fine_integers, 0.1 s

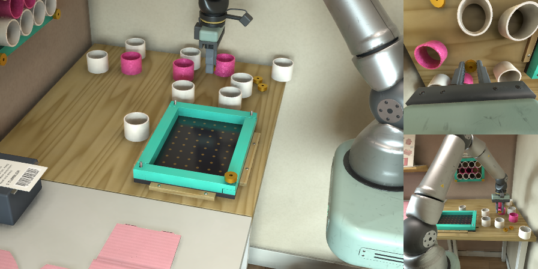R 481 -319 62, 0 0 -100, -2 100 0, 25. Camera 203 1015 747, 18 -81 -55, -97 -23 3
48070,-31878,6159,-383,31378,16,2489

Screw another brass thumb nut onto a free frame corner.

48453,-28896,7959,-3539,31303,-17,21
